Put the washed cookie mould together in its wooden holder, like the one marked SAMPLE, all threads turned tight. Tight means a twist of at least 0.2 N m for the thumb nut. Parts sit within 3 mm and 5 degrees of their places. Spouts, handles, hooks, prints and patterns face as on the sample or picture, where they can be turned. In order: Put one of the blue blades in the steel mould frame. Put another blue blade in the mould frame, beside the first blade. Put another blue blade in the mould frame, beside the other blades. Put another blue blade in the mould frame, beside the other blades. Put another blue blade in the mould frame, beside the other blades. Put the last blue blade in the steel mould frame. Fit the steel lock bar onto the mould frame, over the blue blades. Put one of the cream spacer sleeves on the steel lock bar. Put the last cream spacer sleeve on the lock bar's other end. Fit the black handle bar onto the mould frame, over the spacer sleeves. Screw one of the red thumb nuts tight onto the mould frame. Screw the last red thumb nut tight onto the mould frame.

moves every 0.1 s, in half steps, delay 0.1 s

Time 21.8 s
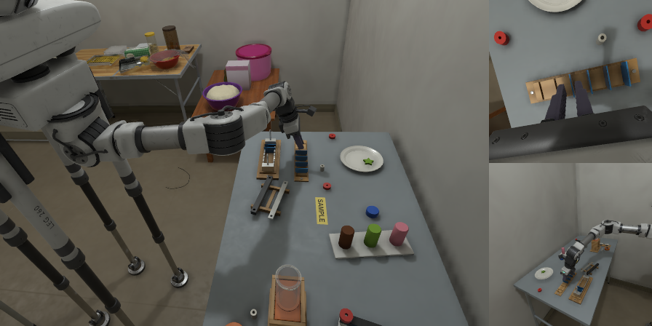C541 R540673467534594496486500401016e479600391

R501532497
R502528499
R500522500
R498512501
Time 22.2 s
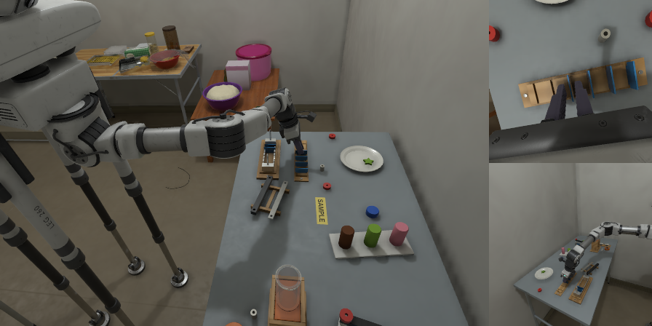C541 R540679467534594495487500401016e480603392

hold
R500500500
R500500500500500500484
hold
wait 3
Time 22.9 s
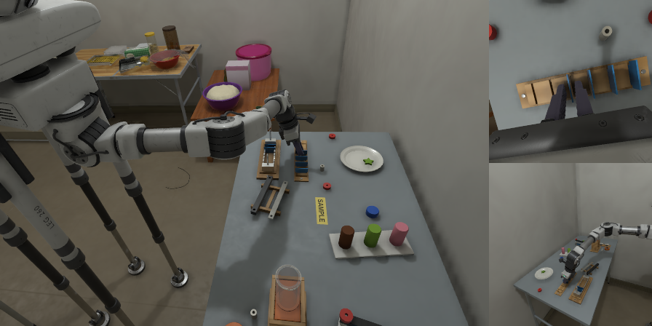C541 R540679467534594495487500401009e480603392

hold
hold
hold
R500490500
R500480500
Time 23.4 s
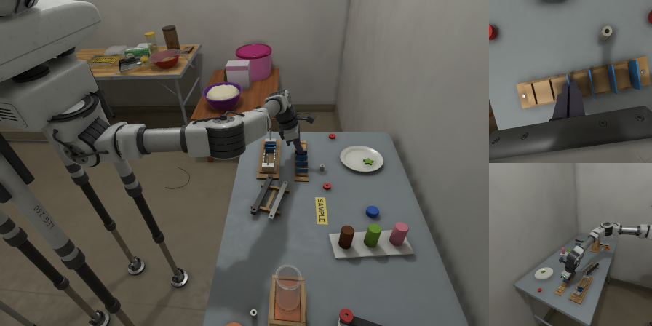C541 R540678467534594495487500401001e480603392

R494460501
R479450502
R445458503
R414474507
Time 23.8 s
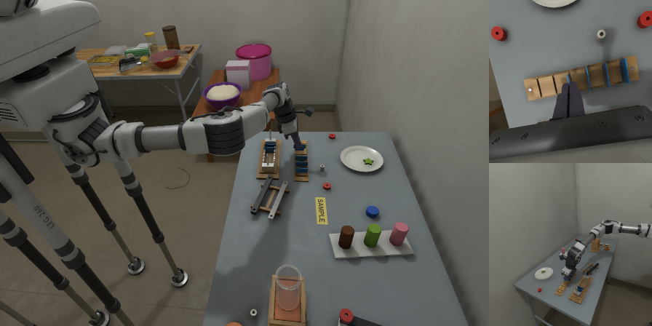C541 R532670468534594495487500401001e479597389

R394488508500502500500
R394492508
R408506508
R431516505
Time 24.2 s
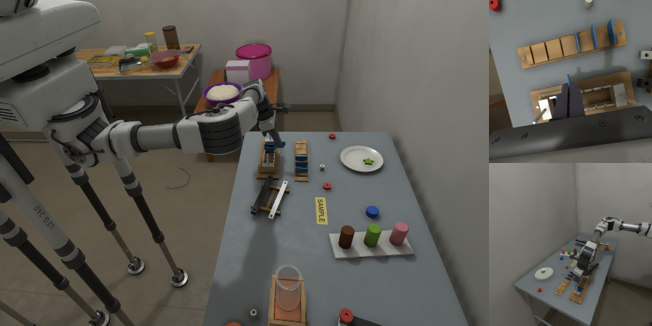C541 R513669469535594495486500401001e478594385

R462524504
R485522501500500500500
R496514500
hold
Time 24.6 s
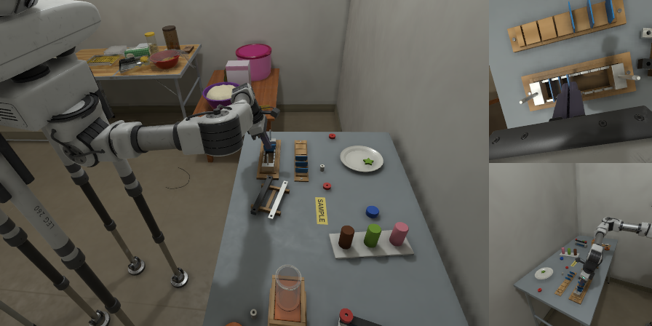C541 R509673469535594495486500401001e478595386

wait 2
R501502502
R500506500
R500510500
R502512499
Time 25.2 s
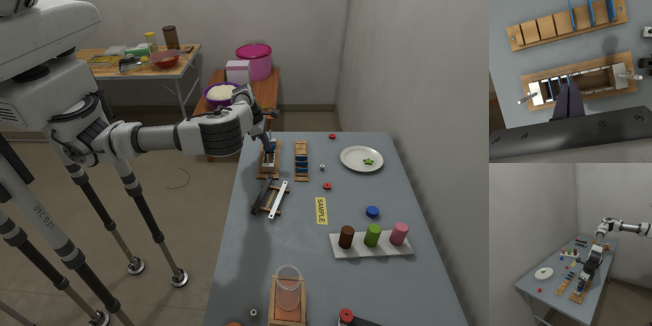C541 R509673469534594495486500401001e478596386

R500510500
R500510500
R500510500
R500512500
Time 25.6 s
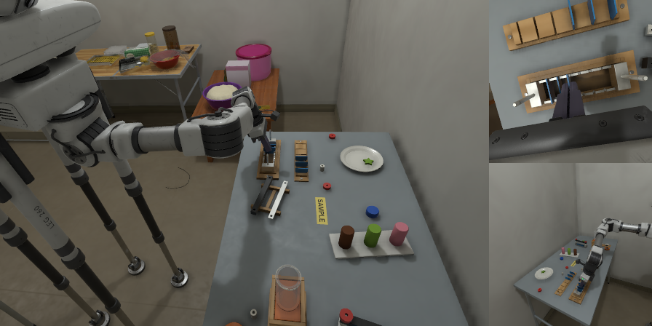C541 R510676469534594495486500401001e478597386

R500510500
R500510500
R500508500
R500506500
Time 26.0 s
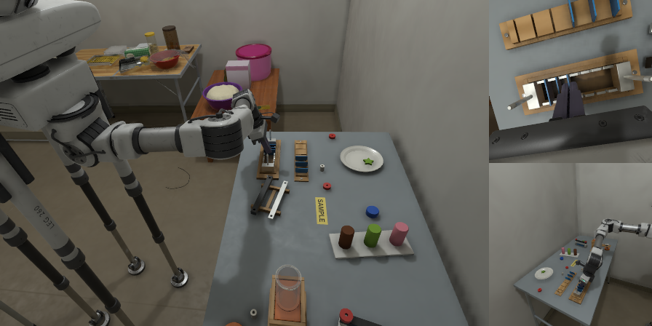C541 R509678469534594495486500401001e479598386

R500504500500500500510
R500502500500500500508
hold
hold
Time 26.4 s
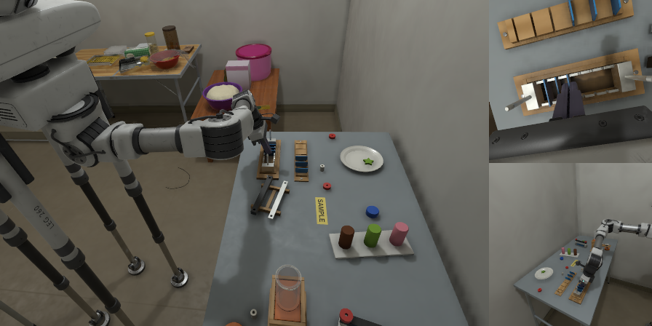C541 R509678469534594495486500401008e479599386

hold
hold
hold
hold
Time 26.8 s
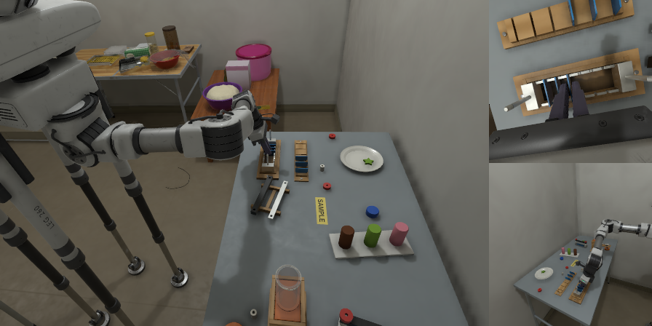C541 R509678469534594495486500401008e479599386

R500494500
R500484500
R500466500
R505454497500500500508
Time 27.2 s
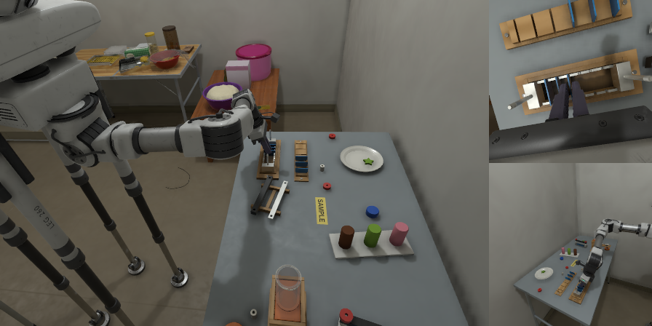C541 R509675469535594495486500401008e478597386

R527450491
R551454481
R576472473
R588490469
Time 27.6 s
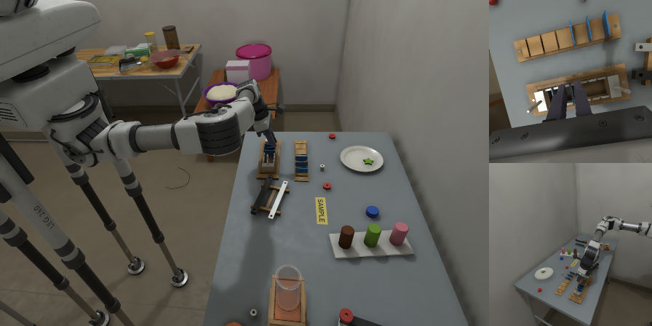C541 R518666466535594495486500401016e477593383

R591504468501500502500
R585506469
R568512475
R547520483
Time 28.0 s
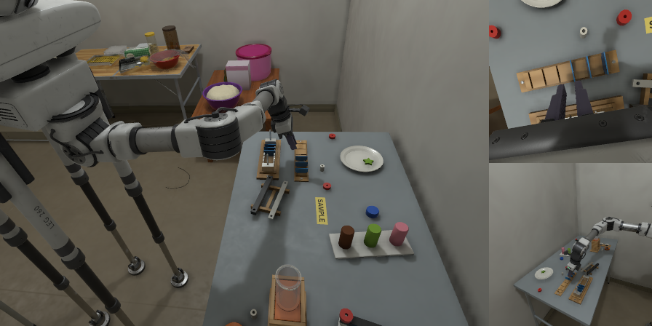C541 R536668460534594496486500401016e478596383

R525524492
R510520497
R502510499
hold
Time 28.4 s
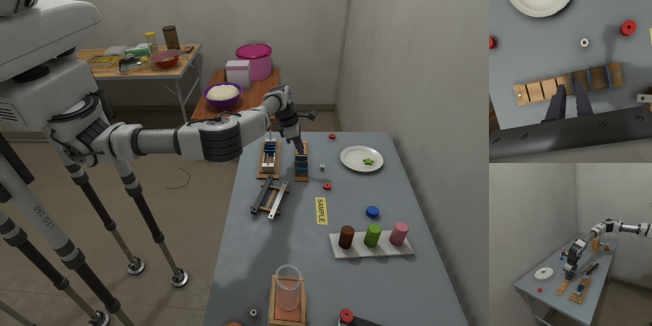C541 R539671459534594496486500401016e478598383

hold
hold
R500508500
R499516498
R499528498500498500500
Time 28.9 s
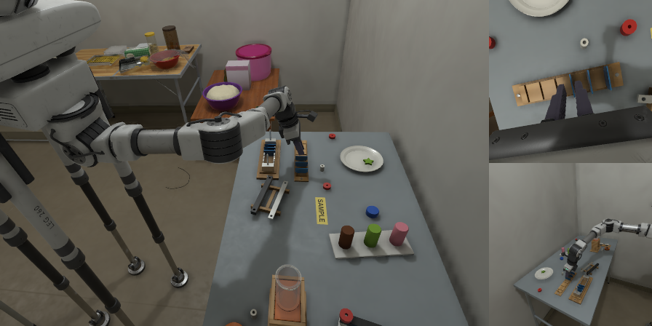C541 R539673459534594496486500401016e478599383

R499532498
R500530500
R500522500
R500512500
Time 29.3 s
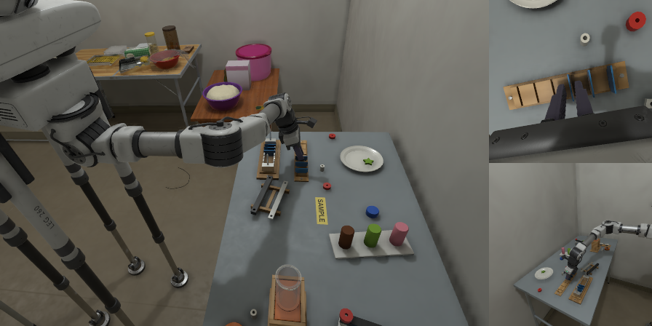C541 R539678459534594496487500401016e478602383

hold
hold
R500500500500500500484
hold
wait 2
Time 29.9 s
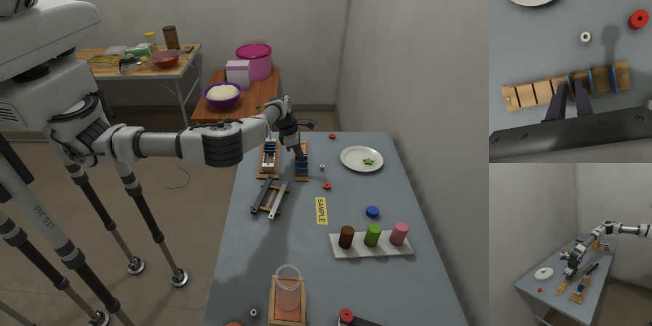C541 R539679459534594496487500401008e478602383

hold
hold
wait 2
R500492500
R498480501
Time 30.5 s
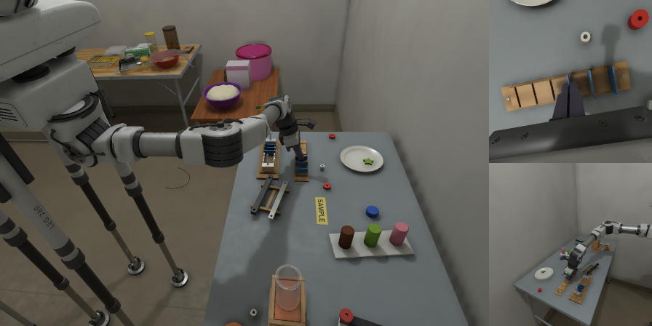C541 R539678459534594496487500401001e478602383

R492460502
R479450504
R447456511
R415474518
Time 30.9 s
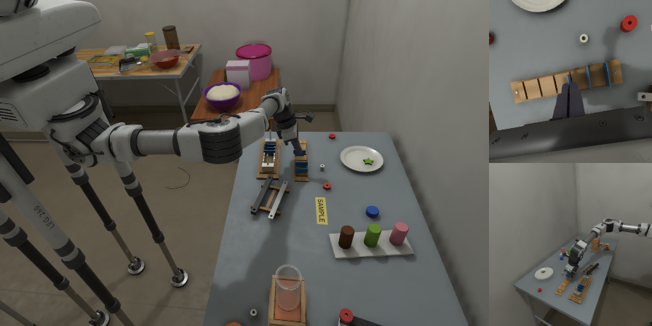C541 R531670460534594496487500401001e477597381

R397488523e495474489
R396494521498502501500e496476497
R412504517
R433516514
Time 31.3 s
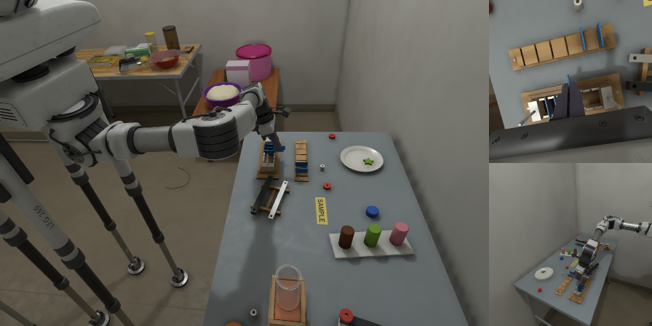C541 R514669464534594495487500401001e477593380

R462522508
R484522504
R496514502
R500506500
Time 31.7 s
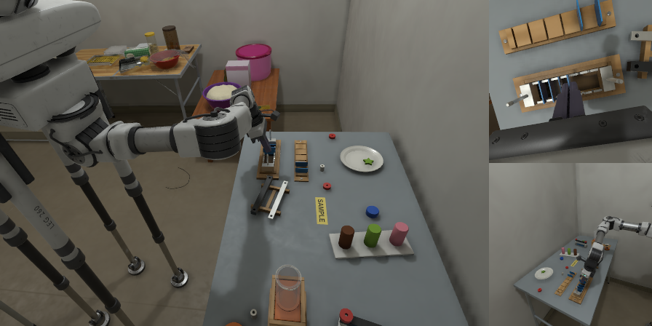C541 R509673465534594495486499401001e477594381

hold
hold
R500502500
R501506502
R501510502
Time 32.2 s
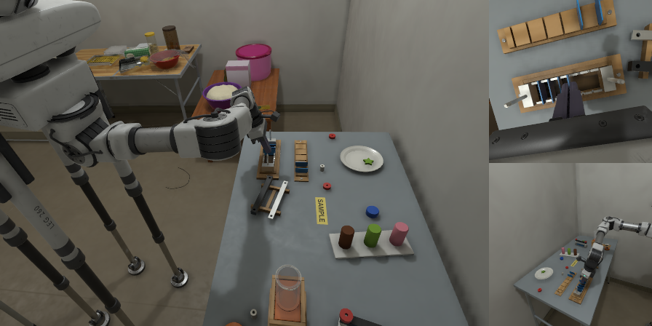C541 R509673465534594495486500401001e477595381

R500510500
R500510500
R500510500
R500510500
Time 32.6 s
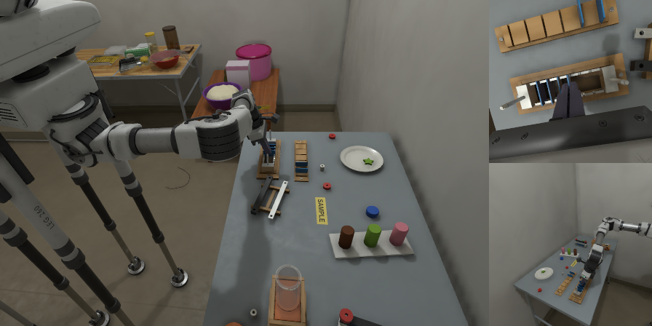C541 R509676465534594495486500401001e477596382

R500510500
R500510500
R500512500
R500514500
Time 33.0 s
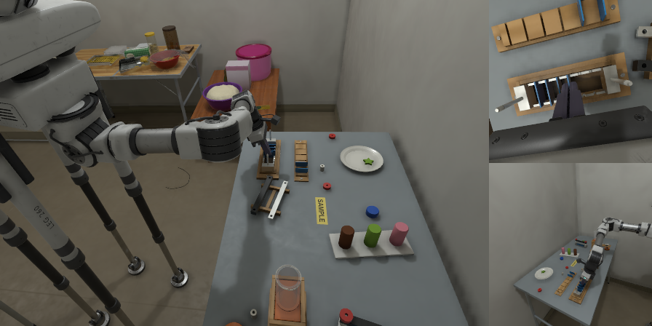C541 R509678465534594495486499401001e478597382

hold
R500502500502500499510
R500502500502500499508
hold
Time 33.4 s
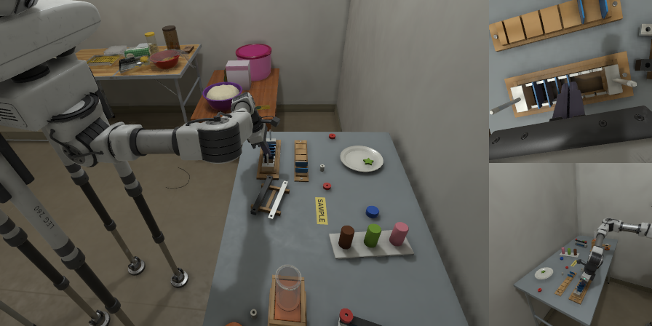C541 R509678465534594496486500401001e478598382

hold
hold
hold
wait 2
R500492500
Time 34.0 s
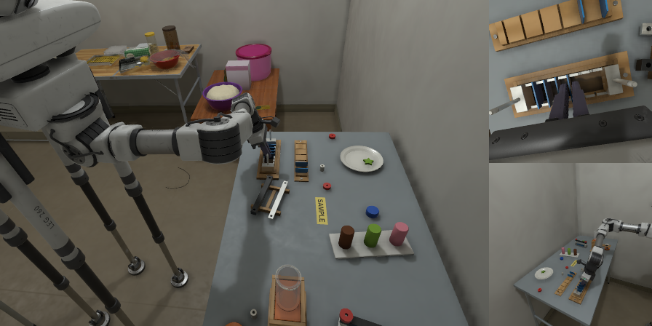C541 R509678465534594496486500401008e478598382

R500482500
R502466499
R505454497500500500508
R525450487
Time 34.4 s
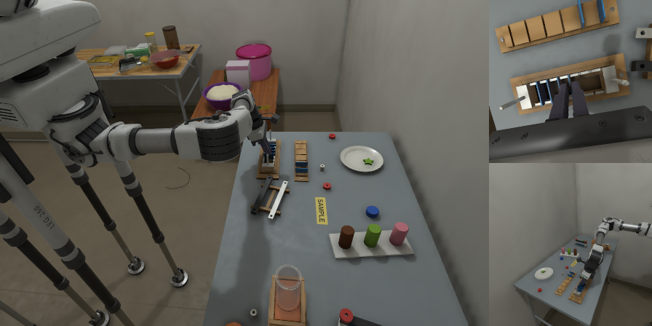C541 R510671464534594496487500401008e477595381

R550456475
R575474462
R586492457
R588502456
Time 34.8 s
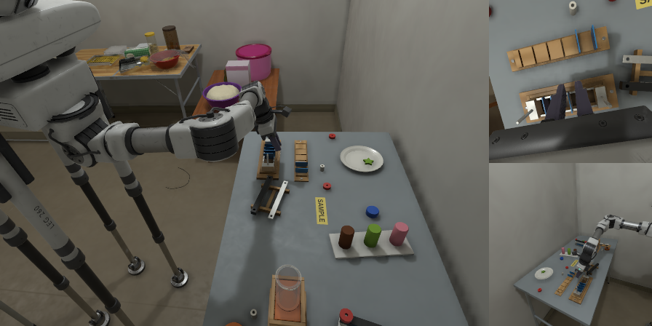C541 R525666457534594496486500401016e476592377

R582506459498500501500
R566512467
R546520477500500500500
R525522487
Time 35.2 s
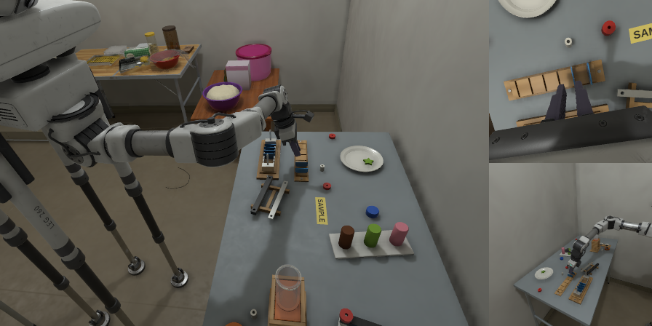C541 R536669451533594495486500401016e476595376

R511520495
R502512499500500500500
hold
hold
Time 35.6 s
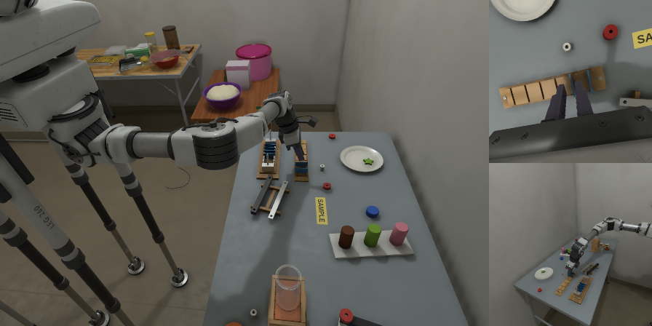C541 R538671450533594495487500401016e476597376

R499506498
R499516498
R499528498
R500532500
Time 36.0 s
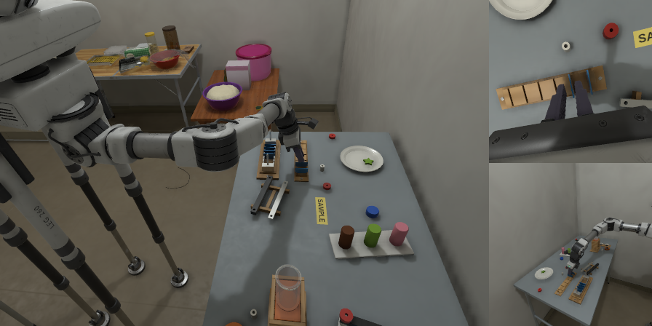C541 R538675450534594495486500401016e476598376

R500530500
R500524500
R500512500
hold
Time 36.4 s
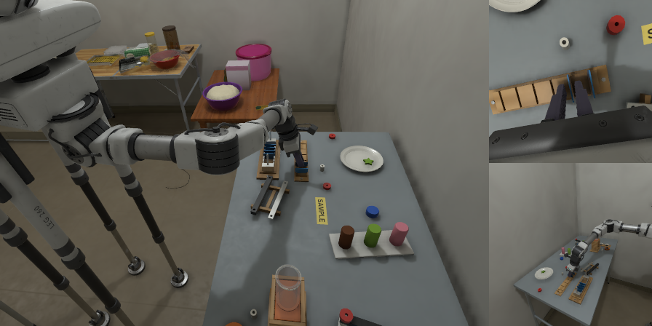C541 R538679450533594495486500401016e476601376

hold
R500500500500498500484
hold
hold
hold
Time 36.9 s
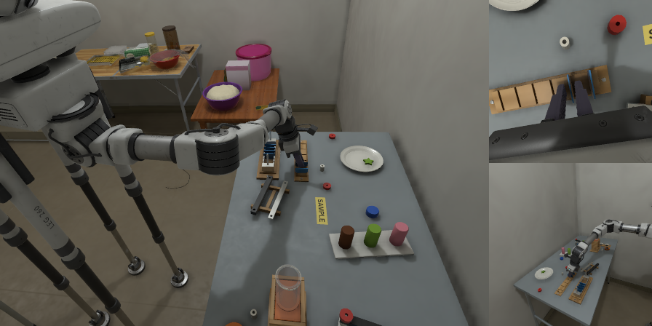C541 R538679450534594496487500401004e476601376

hold
hold
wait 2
R500490500
R498478501
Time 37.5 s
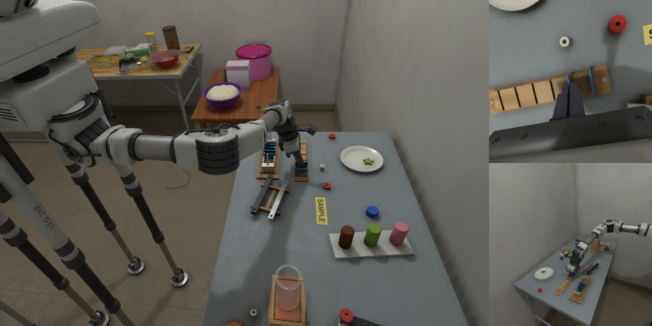C541 R537678450533594496487500401001e476601376

R492460502
R479450506
R448458517500502500500
R416474529
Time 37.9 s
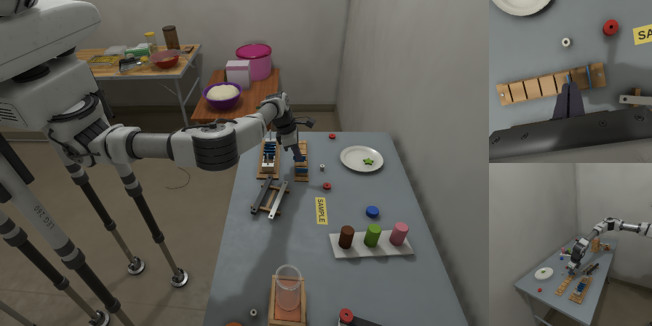C541 R530669453534594496487500401001e475596375

R398488533
R398494533
R414504530
R436516523
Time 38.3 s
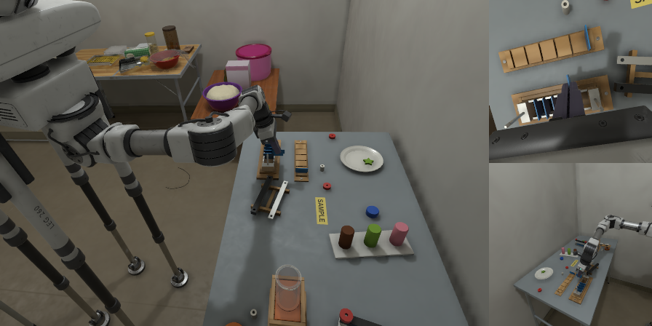C541 R513669458534594495487500401001e475593375

R464522513
R485522505
R496516502
hold
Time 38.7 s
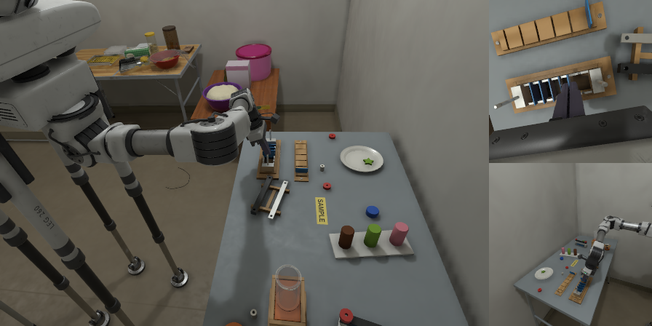C541 R508673460533594495487500401001e476595376

hold
hold
R502500499
R502504499
R502508499
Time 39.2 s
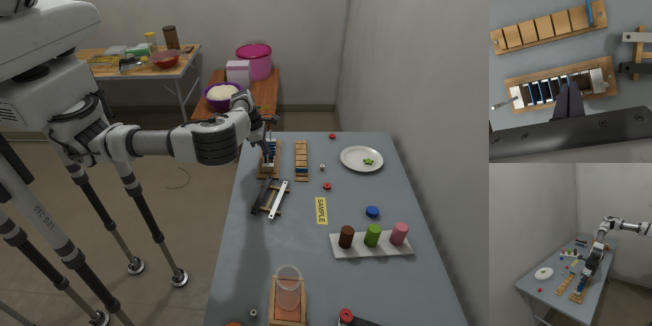C541 R508673460533594495486500401001e476595376

R502512499
R500512500
R500510500
R497510499
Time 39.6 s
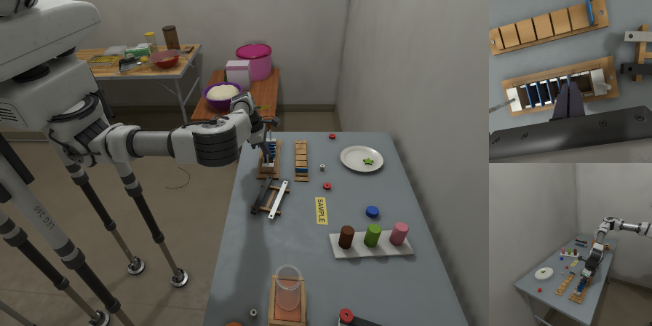C541 R509675460533594495487500401001e476596377

R499510498
R500512500
R500510500
R500508500
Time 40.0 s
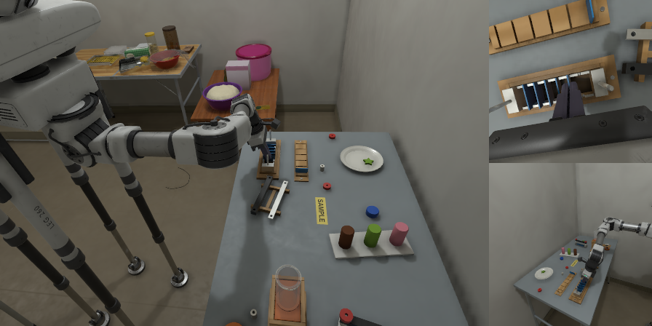C541 R508678460533594495486500401001e476597377

R500506500
R500504500500500500510
R500502500500500500508
hold
hold
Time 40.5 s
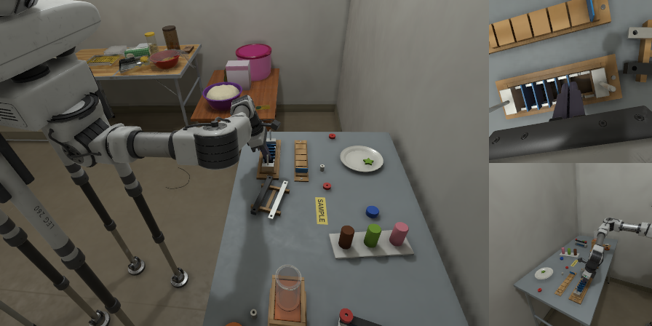C541 R508678460533594495486500401001e476598377

hold
hold
hold
hold
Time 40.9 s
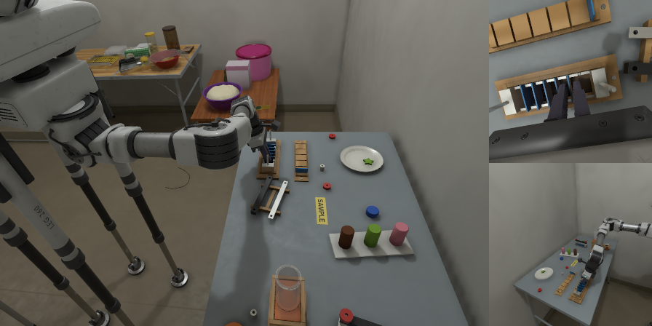C541 R508678460533594495486500401008e476598377

hold
hold
R500492500
R500482500
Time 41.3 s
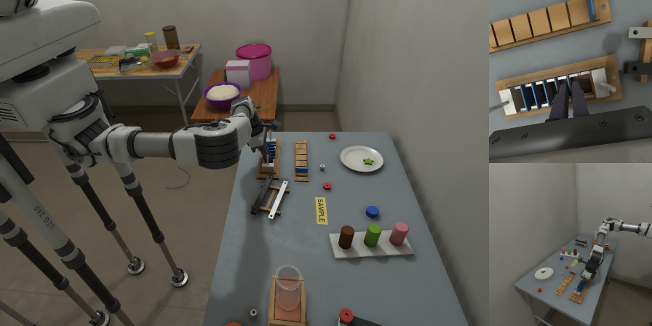C541 R508678460533594495486500401008e476598377

R500464500
R505452497500500500508
R527450482
R551456468
